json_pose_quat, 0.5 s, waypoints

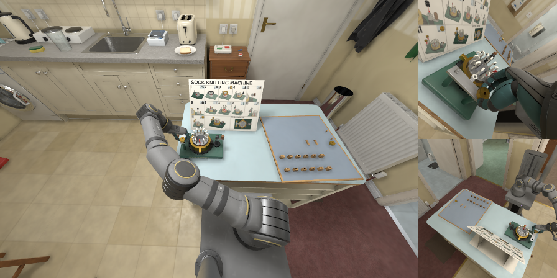R 421 306 125, 0 0 -100, 2 -100 0, 21, tips 12 23 104, 21 57 105, 4 56 106. Base. Camera 12 162 698, 58 1 -81, 2 -100 0
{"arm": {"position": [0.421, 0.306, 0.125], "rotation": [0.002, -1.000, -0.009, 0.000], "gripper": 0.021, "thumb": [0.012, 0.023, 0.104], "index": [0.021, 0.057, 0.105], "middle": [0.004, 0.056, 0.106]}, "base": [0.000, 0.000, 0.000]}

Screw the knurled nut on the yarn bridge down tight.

{"arm": {"position": [0.421, 0.304, 0.126], "rotation": [-0.001, -0.878, -0.478, 0.003], "gripper": 0.027, "thumb": [0.012, 0.020, 0.104], "index": [0.020, 0.060, 0.105], "middle": [0.004, 0.059, 0.106]}, "base": [0.000, 0.001, 0.000]}
